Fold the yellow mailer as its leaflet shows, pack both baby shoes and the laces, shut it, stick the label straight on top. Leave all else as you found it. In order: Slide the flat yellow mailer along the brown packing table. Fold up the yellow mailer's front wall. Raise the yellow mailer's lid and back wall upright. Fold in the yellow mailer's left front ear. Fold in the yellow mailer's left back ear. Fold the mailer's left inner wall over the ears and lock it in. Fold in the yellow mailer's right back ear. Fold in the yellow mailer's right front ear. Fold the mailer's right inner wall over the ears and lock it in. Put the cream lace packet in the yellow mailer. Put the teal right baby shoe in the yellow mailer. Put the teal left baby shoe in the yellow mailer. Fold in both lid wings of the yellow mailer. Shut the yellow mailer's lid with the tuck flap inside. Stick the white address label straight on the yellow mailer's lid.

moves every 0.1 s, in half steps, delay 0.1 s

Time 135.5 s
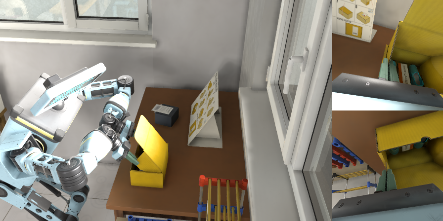C534 R464780561569572492512499599002e409731491 L471784612589545490490498401002e439751691

hold
hold
R497496500
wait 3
R482476501502502501540
R464454499503500500540
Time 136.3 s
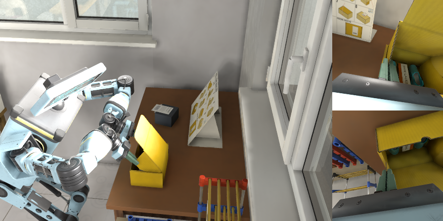C534 R462779561569572492512500599007e409730491 L471784611589545489490497401002e438751692

R465454484504486501540 L500504503
R473474466504472505540
R479486455505466506530
R481488454505464506500
R489488457505462506500
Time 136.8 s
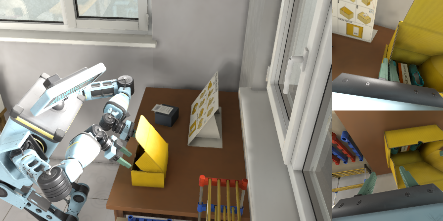C534 R454771553566574511488496599066e393732474 L471784612589544491491498400002e439751691

R497484460504462505500
R514476468500462503500
R534470477497462500500e477500488
R555464486496462499500
R570454492492462497500
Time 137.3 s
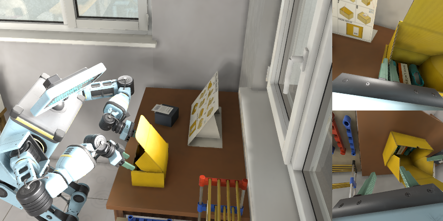C534 R460763545556576533454495589066e382735467 L471784612589544491491499400002e439751691

R577452496492462494500
R577454499492462494500
R573456501492464494500
R566456508492464494500e548482542
R542462528490468493500e545482543
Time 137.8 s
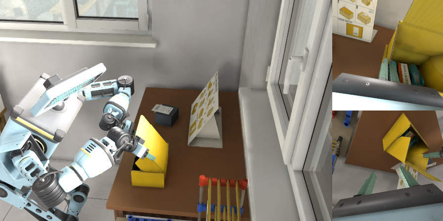C534 R482749546544576547424504565066e396732477 L471784612589544491491499400002e439751691

R517470552489472492500e538484540
R495476578489474492500e532478541
R482478593487476491500e531472545
R477482590487478491500e527474542
R472492576487478493500e523482536
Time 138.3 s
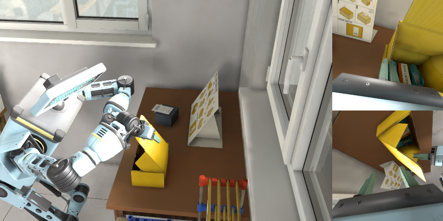C534 R479743566539579548413516546066e405726488 L471784612589544491491499400002e439751691

R465510551484476495500e512486524
R458530531480476498500
R460552521483472503500
R470568518487470511500
R486582512495476521500
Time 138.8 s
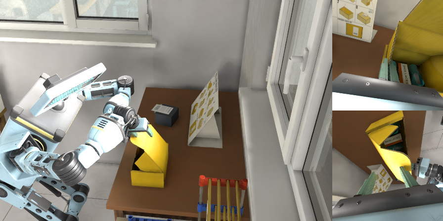C534 R469752575527586544404520520066e409726492 L471785612589544491490499400002e439751691

R500584507502486528500e525540516
R514572501504494532500
R524562498504498535500
R529554494505500538500
R529542491504502535500
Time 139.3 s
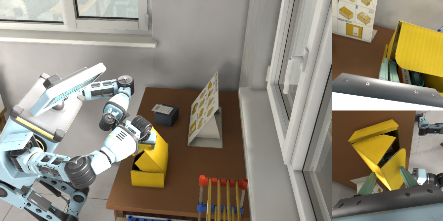C534 R473769575496588548401489512066e417737501 L470785612589544491490499400002e439751691

R519526491502502521500
hold
hold
hold
R502512497499502502494 L502502501500500503514
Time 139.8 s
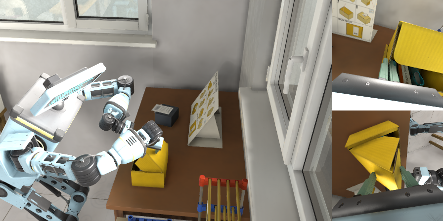C534 R475771575488586549403480512066e419738504 L470784612589544491490499400002e439751691

hold
L501500498
hold
L496498499500498500500
L476496502500488500500
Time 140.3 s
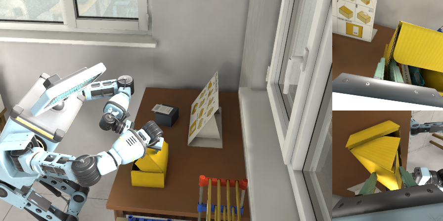C534 R475771575489586549403481513062e419739504 L470784612589545491491499400016e439751691

L458492504502478501500
L462492512502478504500e511492461
L480494525501482506500e503478490
L499492549499482514500e492462529
R498512496499500502500 L514490569499480522500e480446557
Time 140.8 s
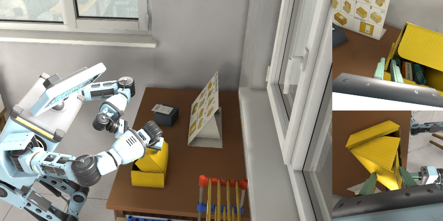C534 R475771575489586549403481513062e419738504 L463783618586551508509500400016e440747686

R492520497497498490500 L527486579498486526500
R486528499495496476500 L534482579496496529500
R483534500495496469500 L535484570494502528500
R483536500496496468500 L532484558495504524500e452460569
R486538499496498468500e475504460 L521490532497504515500e469466539
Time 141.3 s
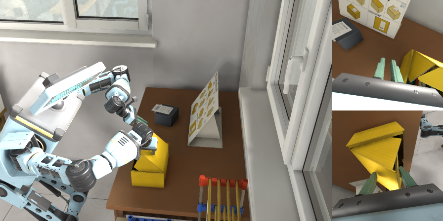C534 R472776575508588546401504510061e414740495 L472778638570570509513500401016e429738709

R487536498496500468500 Le490490510
R488536499496500468500 L502500501
R491534499497498470500
R494524498499498484500
R498512499501500496500
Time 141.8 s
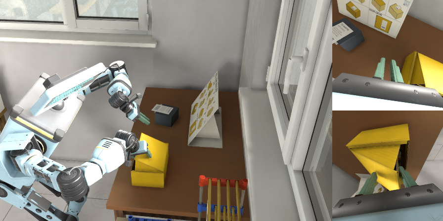C534 R469784576532584544405531509062e409740487 L472777639569572508512499401016e427737711

hold
R501506498499500502500
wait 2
L503502500
L503502500502500501500
hold
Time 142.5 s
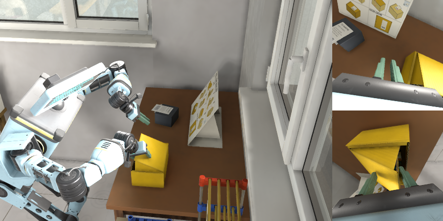C534 R469784576532584544406532509062e409740487 L473778639569572508512499401016e428737711

hold
hold
R488506503497502508528
R474508506495506514500
R467518508496504522500
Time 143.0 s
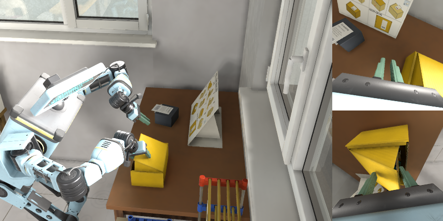C534 R466784576530586542405528510063e409739488 L473778639569572509512500401016e428737710

R467530508500502527500
R474538506502500528500
R482538504502500524500
R494528501502500514500
R499514502
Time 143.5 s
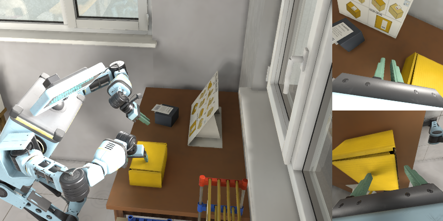C534 R461791577514589542401510511090e411743489 L473778639569572509512500401016e428737710

hold
hold
R500474500500500503460e500482503 L505502524487500508540
R504444498499500504460e498470506 L509504546473502517540
R515440489499500504460e498476503 L508502557466502520540
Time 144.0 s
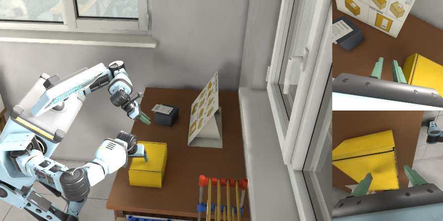C534 R461785577513590542401509511090e411740490 L474778644564577501512491401040e423739718

R530460472501500506500e499490502 L507502555467502518540
R552478449500502507500e502498504 L510504551467502518500
R569488436499502509460e509502511 L507504552467502518500
R567490438500500510464e513504517 L504502555469502519500
R559492446500500507500 L503502554468504521500
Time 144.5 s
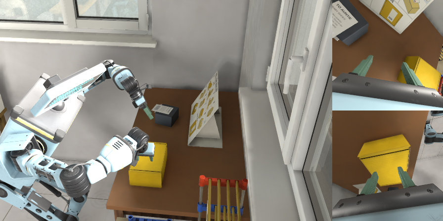C534 R475778564506590542401501511041e412739492 L476778659550583475514464408080e405745734

R534498467499500504500 L500506552466504520500
L497504555467502518500
L494504552469502519500
R500500500 L494504552469502519500
L494504552469502519500
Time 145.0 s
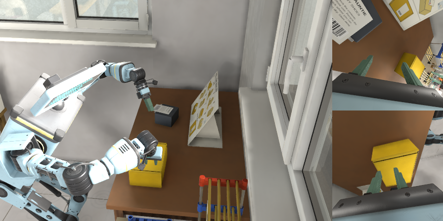C534 R479778559504591542401500511034e413739493 L475779674534579449521441422080e393750742

L494504552468504521500
L494504552466504520500
L494504552467502518500
L494504552469502519500
L494504552469502519500
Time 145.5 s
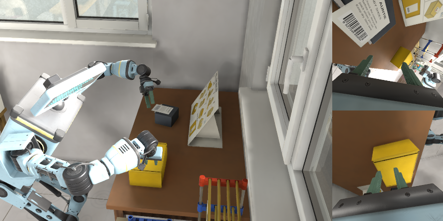C534 R479778559504591542401500511034e413739493 L474780689518564426532425443080e389752743

L494504552469502519500
L494504552469502519500
L494506552469504519500
L492508551466504520500e525508489
L489512549467502518500
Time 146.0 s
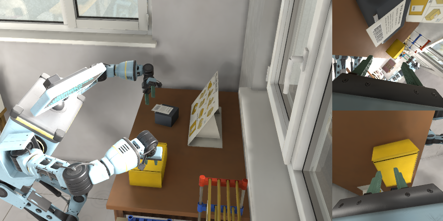C534 R479778559504591542401500511034e413739493 L472782703506541409546418466080e393755741

L487510545471502516500
L491508526483502513500
hold
R500500500 L500500500500500500500
hold
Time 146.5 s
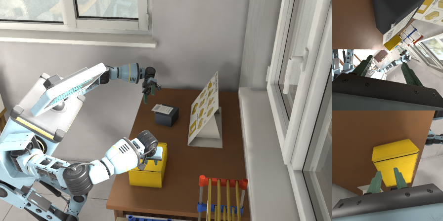C534 R479778559504591542401500511034e413739493 L470784710502528404552418477080e397757740

hold
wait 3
R503502500
hold
hold
hold
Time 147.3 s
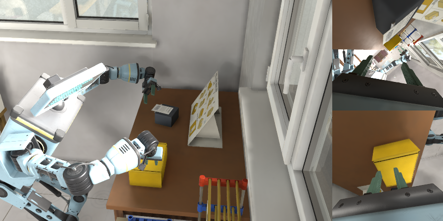C534 R480778559504591542401500511034e414739494 L470784710502528404552418477080e397757740

L509520494500500500468
L520538490
L527544487
R500500500 L525540489e530528480
L527528487e531528478
